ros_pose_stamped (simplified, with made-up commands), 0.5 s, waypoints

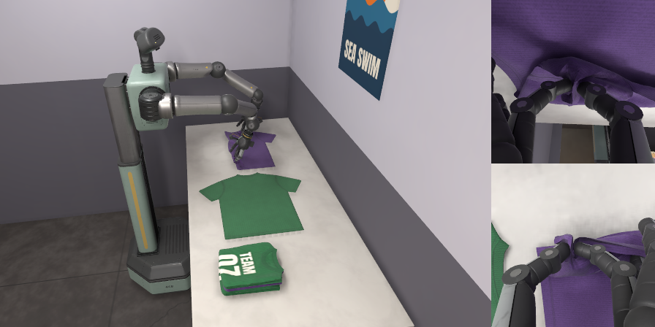R 476 -16 850, -42 1 -91, 1 100 1, 2, tips 0 -12 143, 23 78 145, 0 8 144, -23 78 145. L 555 292 851, -41 -1 -91, 0 -100 1, 3, tips 0 12 144, 23 -88 140, 0 -8 145, -23 -91 139. Base. Camera 278 -1762 1939, 12 83 -54, 99 -15 -1
right_pose: {position: {x: 0.4761, y: -0.0156, z: 0.8495}, orientation: {x: -0.003, y: -0.977, z: -0.003, w: 0.213}}
right_gripper: {position: 0.0020}
right_thumb: {thumb_x: 0.0000, thumb_y: -0.0117, thumb_z: 0.1431}
right_index: {index_x: 0.0230, index_y: 0.0779, index_z: 0.1451}
right_middle: {middle_x: 0.0000, middle_y: 0.0079, middle_z: 0.1444}
right_ring: {ring_x: -0.0230, ring_y: 0.0775, ring_z: 0.1453}
left_pose: {position: {x: 0.5554, y: 0.2916, z: 0.8505}, orientation: {x: 0.977, y: -0.002, z: -0.212, w: 0.004}}
left_gripper: {position: 0.0026}
left_thumb: {thumb_x: 0.0000, thumb_y: 0.0120, thumb_z: 0.1442}
left_index: {index_x: 0.0230, index_y: -0.0879, index_z: 0.1398}
left_middle: {middle_x: 0.0000, middle_y: -0.0083, middle_z: 0.1449}
left_ring: {ring_x: -0.0230, ring_y: -0.0910, ring_z: 0.1387}
base: {forward: 0.0000, left: 0.0000, turn_left: 0.000}

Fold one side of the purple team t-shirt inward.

right_pose: {position: {x: 0.4760, y: -0.0156, z: 0.8495}, orientation: {x: -0.002, y: -0.978, z: -0.003, w: 0.208}}
right_gripper: {position: 0.0005}
right_thumb: {thumb_x: 0.0000, thumb_y: -0.0072, thumb_z: 0.1419}
right_index: {index_x: 0.0230, index_y: 0.0783, index_z: 0.1448}
right_middle: {middle_x: 0.0000, middle_y: 0.0008, middle_z: 0.1411}
right_ring: {ring_x: -0.0230, ring_y: 0.0777, ring_z: 0.1453}
left_pose: {position: {x: 0.5559, y: 0.2925, z: 0.8482}, orientation: {x: 0.978, y: -0.001, z: -0.208, w: 0.002}}
left_gripper: {position: 0.0000}
left_thumb: {thumb_x: 0.0000, thumb_y: 0.0098, thumb_z: 0.1434}
left_index: {index_x: 0.0230, index_y: -0.0870, index_z: 0.1401}
left_middle: {middle_x: 0.0000, middle_y: -0.0063, middle_z: 0.1444}
left_ring: {ring_x: -0.0230, ring_y: -0.0936, ring_z: 0.1366}
